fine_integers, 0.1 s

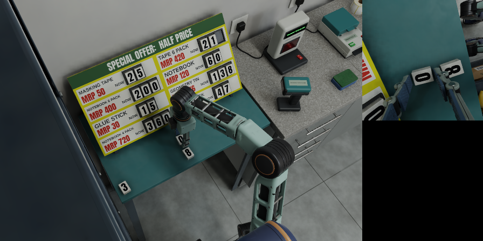R 516 96 37, 0 1 -100, -99 -12 0, 50. Base. Camera -84 331 1334, 45 -17 -87, -33 -94 2
51628,9635,3680,-23455,20793,28,4986,0,0,0

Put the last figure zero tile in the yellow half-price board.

51636,9636,3145,-23453,20781,21,4986,2,-19,0
